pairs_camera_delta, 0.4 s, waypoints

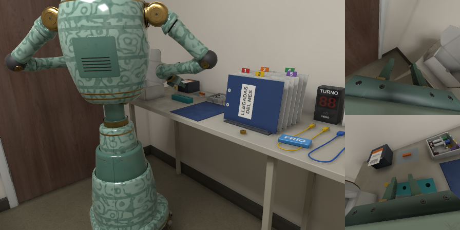R 54 -187 1594, 52 28 81, 72 38 -59, 30. L -534 -253 1693, 32 29 90, 95 -13 -29, 45. Base. Camera 437, -5 -95 -32

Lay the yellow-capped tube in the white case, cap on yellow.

R: position x=-53 y=+27 z=+26 rotation rx=-1.7 ry=-10.5 rz=-18.8 | L: position x=+0 y=+0 z=+0 | base forward=+0 left=+0 turn_left=+0.0
